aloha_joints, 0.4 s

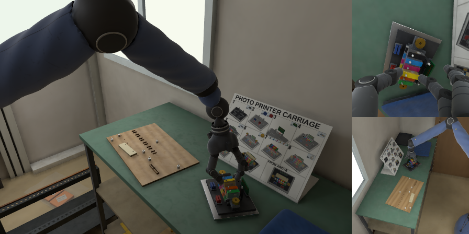R joints 42 133 -96 88 -54 19 147, -111 -1062 95, -22 -9 -97, -4 -99 11, 67, tips 0 -29 176, 15 90 178, -15 30 181. Torso joints 625. Base. Camera -691 -567 736, 79 -39 -47, -45 -89 -1
[0.735, 2.313, -1.668, 1.537, -0.940, 0.340, 2.559, 0.44, 0.000, -0.029, 0.176, 0.015, 0.090, 0.178, -0.015, 0.030, 0.181, 0.625, 0.000, 0.000, 0.000]

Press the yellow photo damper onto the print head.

[0.805, 2.360, -1.695, 1.564, -0.881, 0.332, 2.560, 0.34, 0.000, -0.017, 0.173, 0.015, 0.090, 0.178, -0.015, 0.012, 0.176, 0.625, 0.000, 0.000, 0.000]
